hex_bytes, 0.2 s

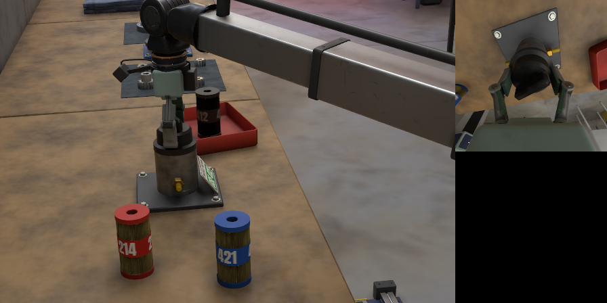R -118 525 1298, 0 100 0, 12 0 99, 65. Base. Camera 646, -1 40 92, 100 3 0

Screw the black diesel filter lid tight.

800800800800800800000800800800
